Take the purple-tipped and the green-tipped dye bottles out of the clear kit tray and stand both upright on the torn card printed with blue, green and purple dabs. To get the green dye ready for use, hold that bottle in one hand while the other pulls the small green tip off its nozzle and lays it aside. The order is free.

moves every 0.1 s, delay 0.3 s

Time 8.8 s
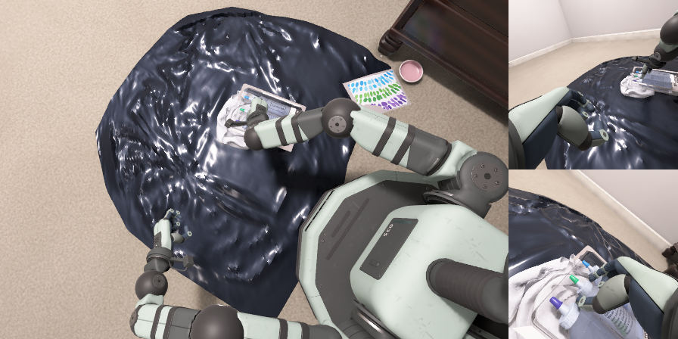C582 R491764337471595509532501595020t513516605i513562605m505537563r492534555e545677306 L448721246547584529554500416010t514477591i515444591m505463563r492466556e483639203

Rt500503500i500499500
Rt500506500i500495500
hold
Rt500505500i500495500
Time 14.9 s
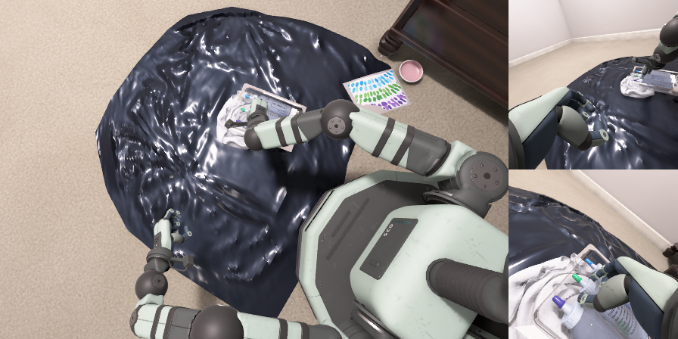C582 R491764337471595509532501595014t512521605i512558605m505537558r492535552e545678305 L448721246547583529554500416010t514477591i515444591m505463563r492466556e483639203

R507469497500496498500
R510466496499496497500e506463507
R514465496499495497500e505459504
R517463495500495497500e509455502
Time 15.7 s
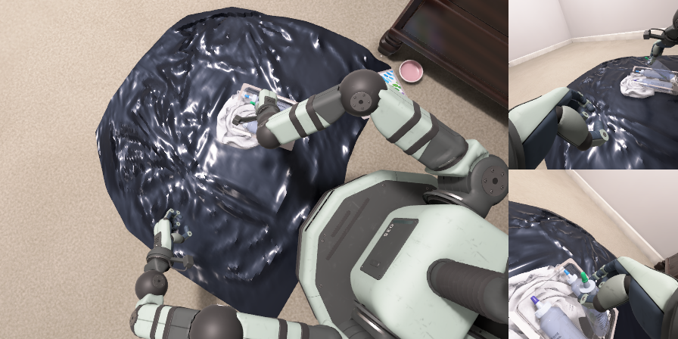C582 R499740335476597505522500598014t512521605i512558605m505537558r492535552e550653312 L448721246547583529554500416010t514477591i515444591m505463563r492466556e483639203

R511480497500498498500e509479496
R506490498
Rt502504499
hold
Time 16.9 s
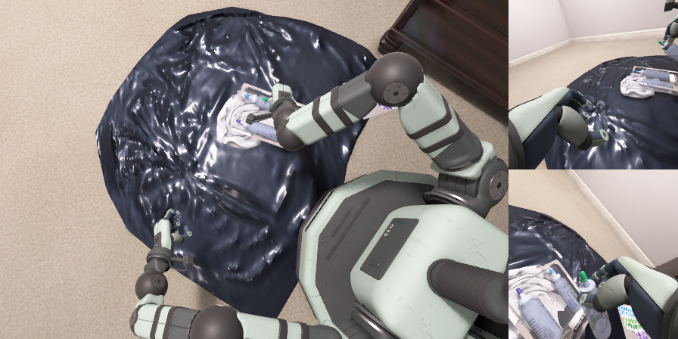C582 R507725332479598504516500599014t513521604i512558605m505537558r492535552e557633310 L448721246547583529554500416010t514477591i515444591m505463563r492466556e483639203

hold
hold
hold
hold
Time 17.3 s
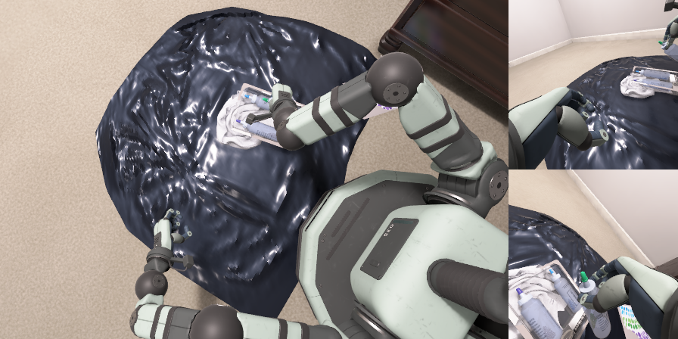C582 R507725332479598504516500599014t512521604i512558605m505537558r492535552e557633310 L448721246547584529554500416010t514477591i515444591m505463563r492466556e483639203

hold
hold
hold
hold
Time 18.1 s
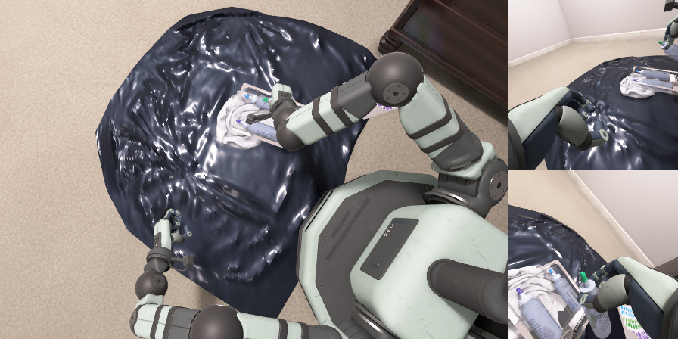C582 R507725332479598504516500599014t512521604i512558605m505537558r492535552e557633310 L448721246547583529554500416010t514477591i515444591m505463563r492466556e483639203

hold
R500499500500499500500
hold
hold
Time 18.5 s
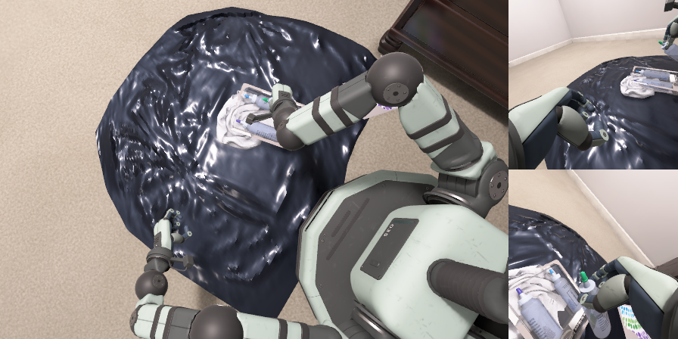C582 R507725332479598504516500599014t512521604i512558605m505537558r492535552e557633310 L448721246547583529554500416010t514477591i515444591m505463563r492466556e483639203

hold
hold
hold
hold
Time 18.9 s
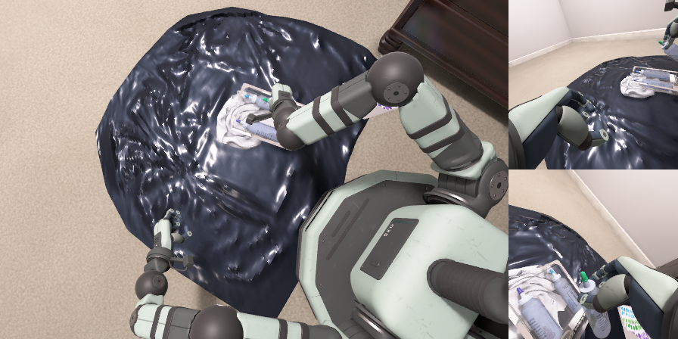C582 R507725332479598504515500599014t512521604i512558605m505537558r492535552e558633310 L448721246547583529554500416010t514477591i515444591m505463563r492466556e483639203

R498500495500499503500t501508499i501493499r500500499 L501501503500501501500
R494500490499497507500i501492498m500500498r500500498 L502502506500502501500
R490500483499495512500 L503503510500503500500
R487500478499494515500m500500497r500500498 L504504513500504500500
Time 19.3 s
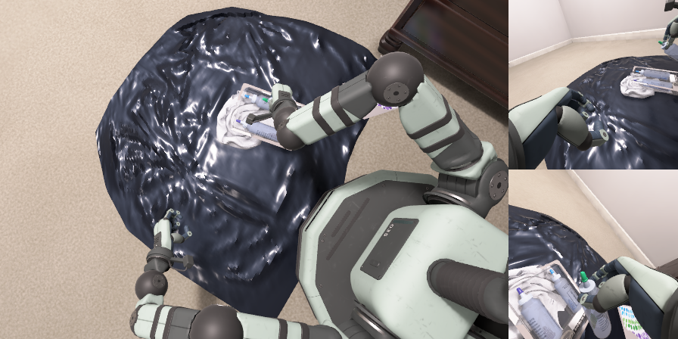C582 R507725332479598504515500599014t512521604i512558605m505537558r492535552e558633310 L448721247546584529554500416010t514477591i515444591m505463563r492466556e483639203

R486501476499493517500t501508498r500501498 L505506516500505500500
R486502475498492517500 L506507520500506500500
R485502475498492517500 L507508522500506500500
R484501475499493517500 L508509523500506500500
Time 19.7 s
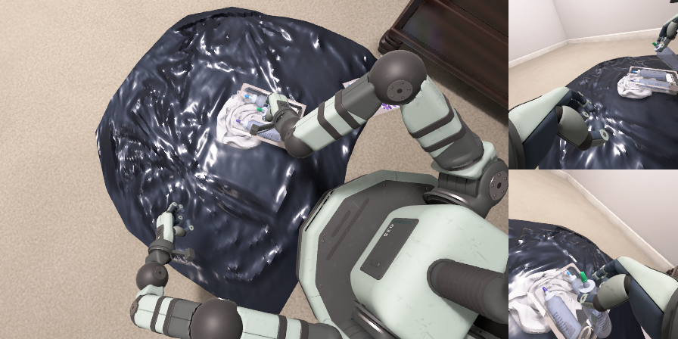C582 R502725324461592500507503600013t512521605i512557605m505537556r492535550e558633311 L450723251548584527549500413010t514477591i515444591m505463563r492466556e482641205

R485502475499493517500 L507509523501507500500
R485502475498492517500 L507509523501507500500
R485502476498492518500 L507509523500507500500
R485502475499492518500 L507509523500507500500
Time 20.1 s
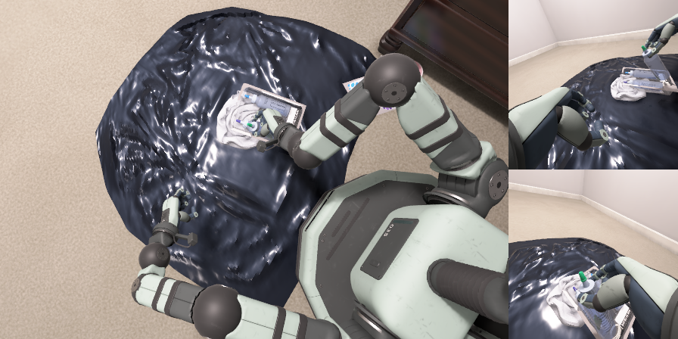C582 R495725314442581494497505600013t513521605i512558605m505537555r492536549e557635310 L452726260550584523542500409010t514477591i515444591m505463563r492466556e482646210

R484503475499493517500 L507509523500507500500
R484504476499493517500 L507509523500507500500
R485510478498494515500 L507509522500506500500
R487517480499495512500 L506508521500506499500
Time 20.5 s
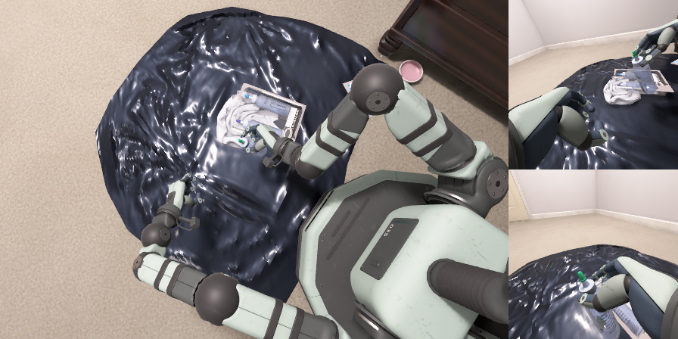C582 R487726302423561483482504598013t513521605i512558605m505537555r492536549e552640308 L456731271553583517530500405010t514477591i515444591m505463563r492466556e481655213

R489524482499496510500 L506506518501505500500
R490528484499496508500 L505506514501504500500
R493524488500497506500 L504503511500504500500
R495518492500498503500 L502503507
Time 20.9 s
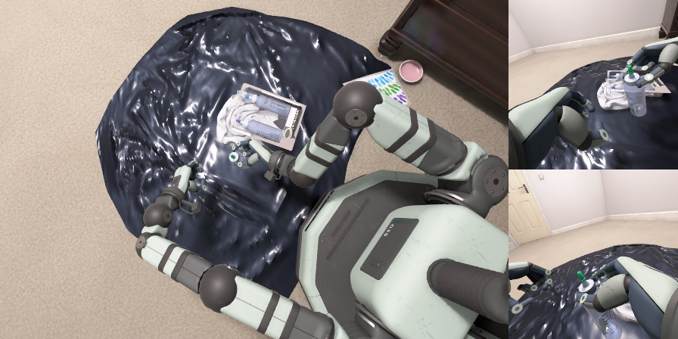C582 R480731292414544476474501596013t513521605i512558605m505537555r492536549e546650304 L458735280555583511521500402010t514477591i515444591m505463563r492466556e481667215

R498509496
R500502498500500501500
R500499500
hold
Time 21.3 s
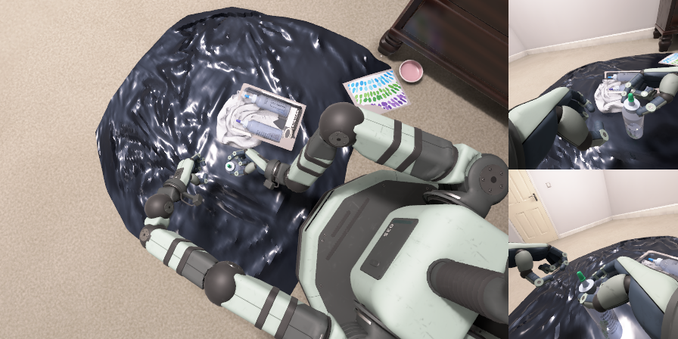C582 R477741287412538472470500595013t513521605i512558605m505537555r492536549e541660297 L459737285556583509517500401010t514477591i515444591m505463563r492466556e482677215

hold
hold
hold
L502498499
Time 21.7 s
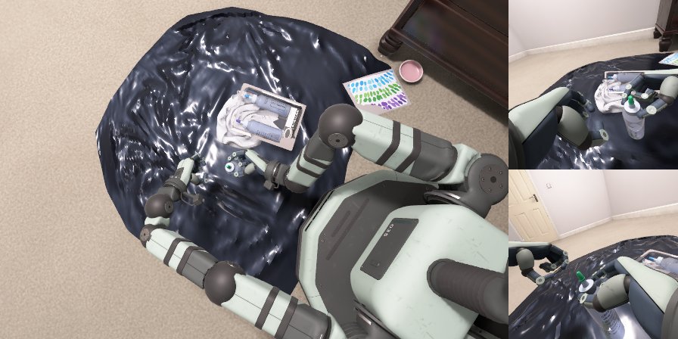C582 R477741287411537472470500595013t513521605i512558605m505537555r492536549e541661297 L459737285555583509517500401010t514477591i515444591m505463563r492466556e482677215

hold
hold
R501499501t499508498m500501499r500500499
hold
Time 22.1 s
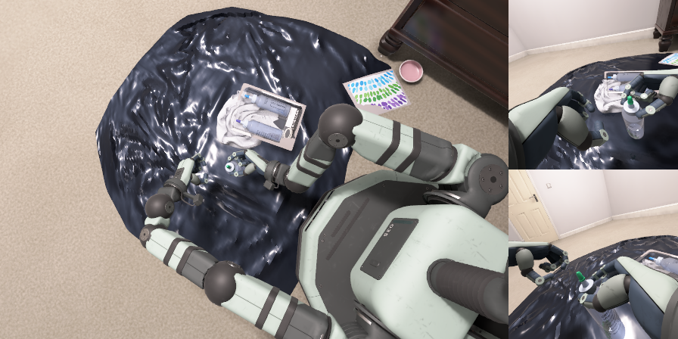C582 R477741287411537472470500595013t513521605i512558605m505537555r492536549e541661297 L460737284556583509517500401010t514477591i515444591m505463563r492466556e482676216

hold
hold
L501499500
hold
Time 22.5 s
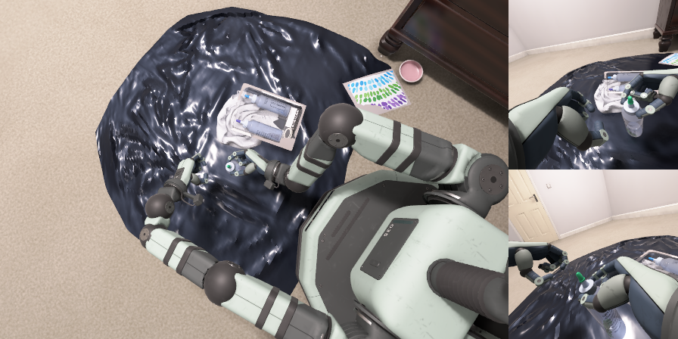C582 R477741288411537472470500595013t511521604i512558605m505537554r492536548e541661297 L460737284556583509517500401010t514477591i515444591m505463563r492466556e482676216

Rt502508499
hold
hold
hold
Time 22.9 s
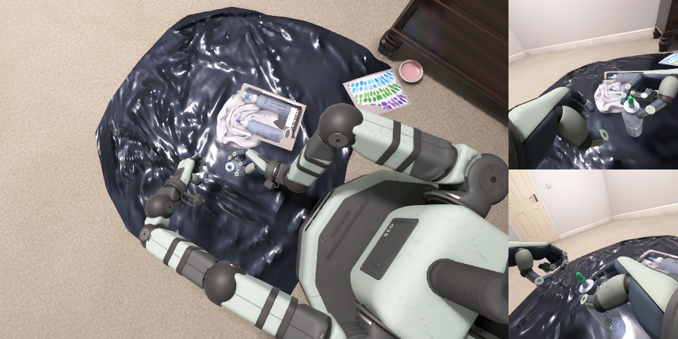C582 R477741288411537472470500595013t511521604i512558605m505538554r492536548e541661297 L460737284555583509517500401010t514477591i515444591m505463563r492466556e482676216

hold
hold
hold
hold
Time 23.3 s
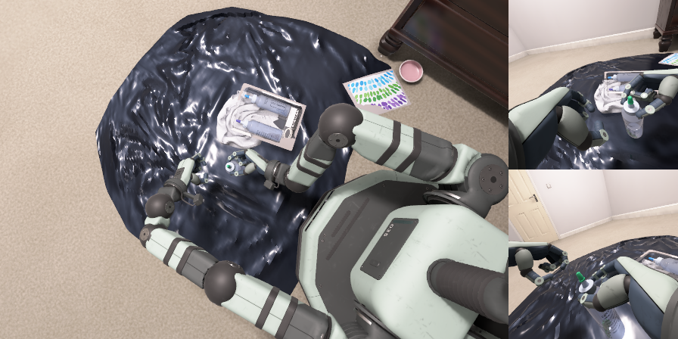C582 R477741287411537472470500595014t512521605i512558605m505538554r492536548e541661297 L460737284555583509517500401010t514477591i515444591m505463563r492466556e482676216

hold
hold
hold
hold
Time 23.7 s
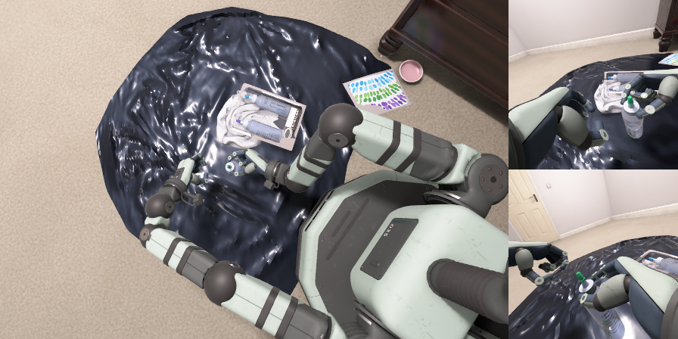C582 R477741287411537472470500595014t512521605i512558605m505538554r492536548e541661297 L460737284556583509517500401010t514477591i515444591m505463563r492466556e482676216

hold
hold
hold
hold
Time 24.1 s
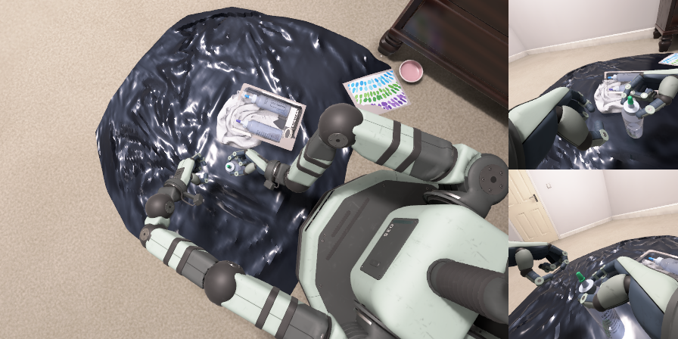C582 R477741287411537472470500595014t512521605i512558605m505538554r492536548e541661297 L460737284555583509517500401010t514477591i515444591m505463563r492466556e482676216

R500500499499500503500
R501501499497500507500
R502504499495500510500
R502505499495500512500
